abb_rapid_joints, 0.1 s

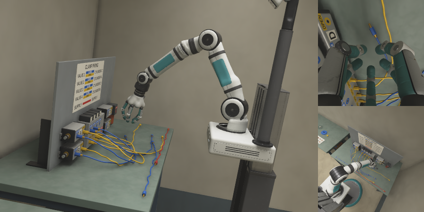R joints 17 24 109 -2 33 -132, 598 -172 125, 22 -9 -97, -42 89 -18, 36, tips 0 -26 147, 25 -8 147, 15 21 147, -15 21 147, -24 -8 147. Torso joints 702. Base. Camera 285 1620 565, 9 -98 -19, -98 -12 15
MoveAbsJ [17.3,24.1,108.6,-2.0,33.4,-132.1], vmax, fine, tool0;
g_MoveTo 35.9;
Set_thumb [0.0,-26.1,147.1];
Set_index [25.2,-7.8,146.6];
Set_middle [15.2,21.3,146.8];
Set_ring [-15.2,20.6,146.7];
Set_little [-24.5,-8.0,146.9];
Set_torso [701.8];
Set_base [0.0,0.0,0.0];

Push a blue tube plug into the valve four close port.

MoveAbsJ [18.5,33.2,98.1,-2.6,44.0,-128.3], vmax, fine, tool0;
Set_thumb [0.0,-25.9,147.1];
Set_index [25.2,-7.7,146.6];
Set_middle [15.6,22.0,146.7];
Set_little [-24.4,-8.0,146.9];
Set_base [0.2,0.0,0.0];
